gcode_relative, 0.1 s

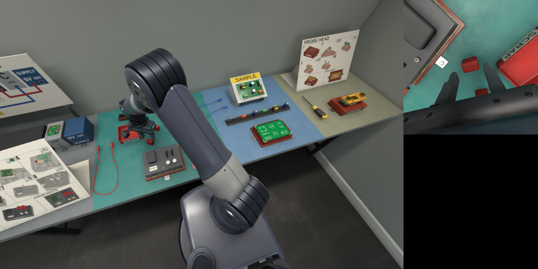R 491 264 59, 0 0 -100, 49 87 0, 48. Base. Head -17 57. Camera 8 134 732, 52 -16 -84, -30 -95 0

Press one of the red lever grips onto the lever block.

G91 G1 X-1.0 Y0.5 Z-9.5 A-0.1 B0.1 C-0.4 S48.1
